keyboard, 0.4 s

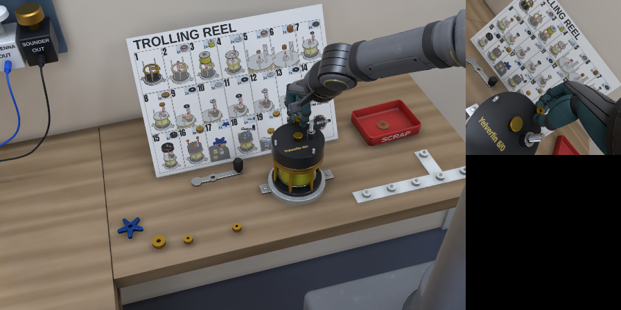R 93 698 795, 1 100 -1, -39 1 92, 10, tips 11 29 104, 20 51 105, 4 51 105. Base. Camera 1658, -4 70 71, 100 6 0

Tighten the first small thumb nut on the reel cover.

> r1 e43 x10
